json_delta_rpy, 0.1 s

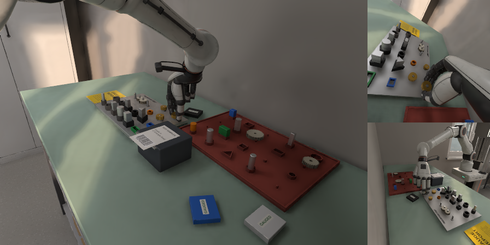R 741 278 37, -1 0 -100, 37 93 0, 31, tips 22 41 177, 34 94 178, 9 93 178, -14 57 94, -30 55 85. Base. Camera 278 -320 394, 57 68 -46, 78 -63 3

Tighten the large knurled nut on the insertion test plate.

{"arm": {"grip": 0.10, "thumb": {"thumb_x": 0.5, "thumb_y": 5.7, "thumb_z": -1.3}, "index": {"index_x": -0.6, "index_y": -2.9, "index_z": -0.7}, "middle": {"middle_x": -0.5, "middle_y": -2.6, "middle_z": -0.8}, "little": {"little_x": 0.1, "little_y": 0.1, "little_z": -1.0}}}
